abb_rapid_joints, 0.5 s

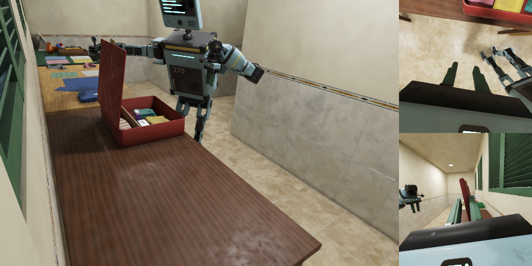R joints 103 73 -82 92 26 42 60, 576 -319 439, 49 80 33, 81 -56 16, 18. L joints 96 60 -48 119 97 -115 17, 407 306 295, 5 -5 -100, -65 -76 1, 36. Torso joints 457. Base. Camera 1702 766 654, -83 -32 -45, -39 92 6
T_ROB_R: MoveAbsJ [103.1,72.6,-81.7,92.2,25.7,42.1,59.7], vmax, fine, tool0;
T_ROB_R: g_MoveTo 18.3;
T_ROB_L: MoveAbsJ [95.9,59.7,-47.6,118.7,97.2,-115.4,17.5], vmax, fine, tool0;
T_ROB_L: g_MoveTo 35.9;
Set_torso [456.7];
Set_base [0.0,0.0,0.0];

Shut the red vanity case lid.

T_ROB_R: MoveAbsJ [95.8,79.2,-77.7,108.6,27.5,39.2,38.9], vmax, fine, tool0;
Set_base [0.2,-0.1,0.0];
